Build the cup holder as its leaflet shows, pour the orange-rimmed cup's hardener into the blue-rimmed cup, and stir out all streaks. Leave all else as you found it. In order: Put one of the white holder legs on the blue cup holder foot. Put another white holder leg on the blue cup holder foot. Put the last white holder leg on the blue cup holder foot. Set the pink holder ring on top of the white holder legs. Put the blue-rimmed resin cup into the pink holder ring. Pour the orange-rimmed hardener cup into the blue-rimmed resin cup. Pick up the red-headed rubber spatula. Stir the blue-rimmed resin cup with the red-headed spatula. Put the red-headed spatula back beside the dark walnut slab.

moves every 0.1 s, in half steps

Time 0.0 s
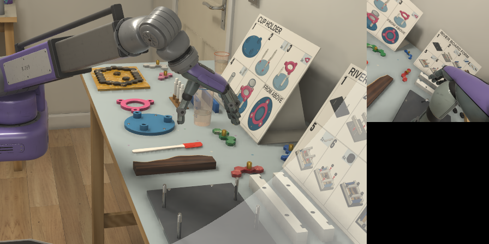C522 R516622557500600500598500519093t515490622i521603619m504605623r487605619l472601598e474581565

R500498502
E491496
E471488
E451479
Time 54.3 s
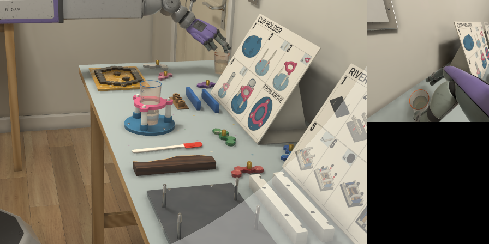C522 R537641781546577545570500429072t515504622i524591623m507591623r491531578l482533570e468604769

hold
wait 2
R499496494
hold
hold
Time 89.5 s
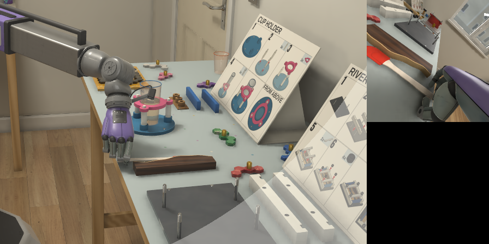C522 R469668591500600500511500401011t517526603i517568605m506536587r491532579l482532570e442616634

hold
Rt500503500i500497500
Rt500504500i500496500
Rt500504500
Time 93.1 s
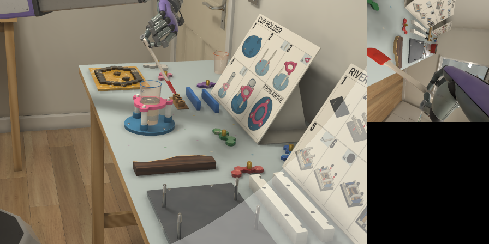C522 R479602624429557458553503415000t519536604i520558604m507533570r492529564l483530557e475573677

R511428576474478541500
R508446582472478540500
R505466590471478538500
R501486586473480535500
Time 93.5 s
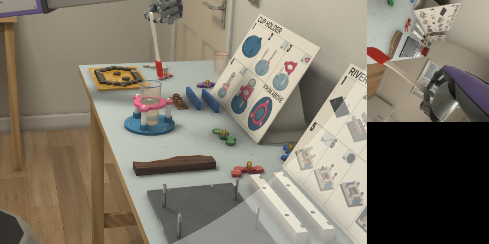C522 R481588638426527439564505424000t519536604i520558604m507533570r492529564l483530557e475575697

R498500569477484526500
R497504545484490517500
hold
hold
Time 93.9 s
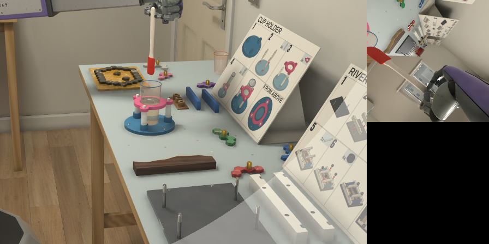C522 R481587651429506429571505430000t519536604i520558604m507533570r492529564l483530557e472582708

hold
R497498499
hold
R497506499497500499500
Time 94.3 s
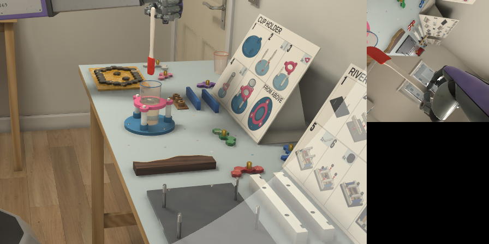C522 R481587651429506430571505429000t519536604i520558604m507533570r492529564l483530557e472582708

R496520497490500498500
R496538497486500499500
R496556497
R499568498
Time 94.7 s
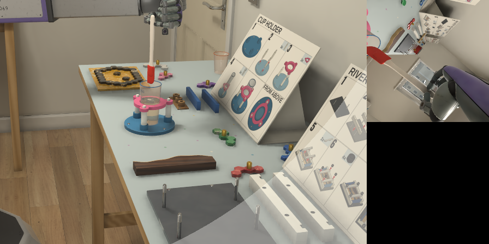C522 R481594650429502429571500429000t519536604i520558604m507533570r492529564l483530557e472591708

R499578498
R497584499
R497586499
R497576499
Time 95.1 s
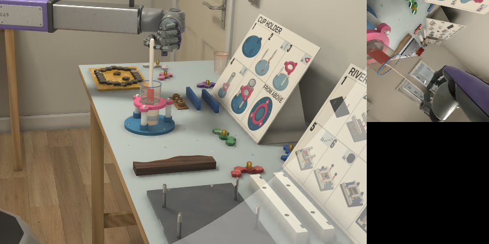C522 R481610650429502429571500429000t519536604i520558604m507533570r492529564l483530557e472605708

R497558499
R499536494
R501520486
R514508492
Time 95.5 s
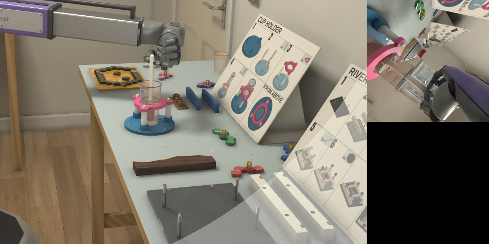C522 R482619649429502429571500429000t519536604i520558604m507533570r492529564l483530557e472613707

R532502513
R529500532
R501498540
R466498525
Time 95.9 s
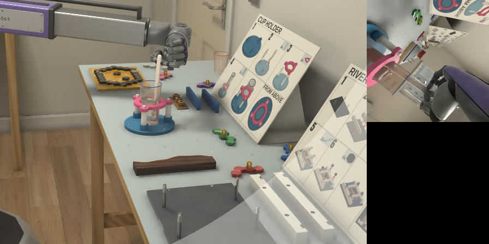C522 R486620654429502429571500429000t519536604i520558604m507533570r492529564l483530557e476613711

R443498494
R444498464
R464498445
R496498450500502500500
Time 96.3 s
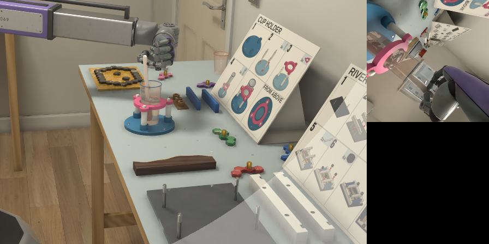C522 R477620649429502429571500429000t519536604i520557604m507533570r492529564l483530557e467613707

R532498471
R552498504
R553498535
R532498551
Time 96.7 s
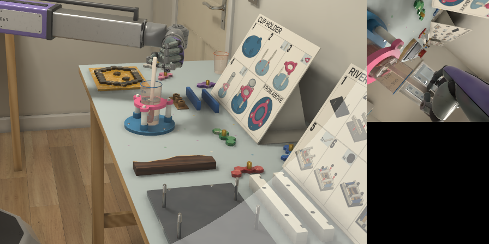C522 R484620647429502430570500429000t518536604i520558604m507533570r492529564l483530557e476613706

R500498550
R465498528
R441498495
R443498465
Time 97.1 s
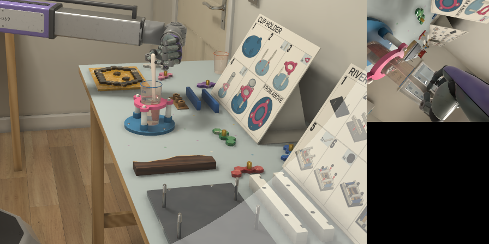C522 R482620655429502430570500429000t519537604i520557604m507533570r492529564l483530557e471613711

R462498446
R496498450
R532498471
R553498501
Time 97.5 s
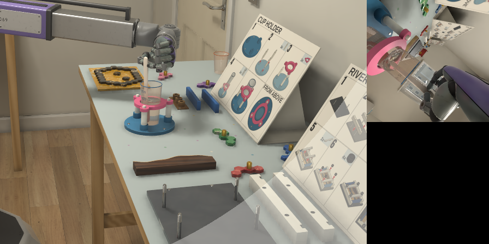C522 R478620646429502430570500429000t519537604i520557604m507533570r492529564l483530557e470613704

R555498534
R533498553
R500498550
R465498528
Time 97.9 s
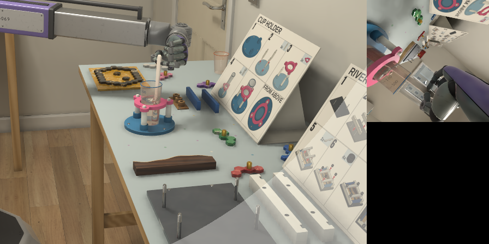C522 R486620654429502430570500429000t519537604i520558604m507533570r492529564l483530557e477613711

R443498494
R443498465t498502498i500494496l501501500
R462498446
R496498450
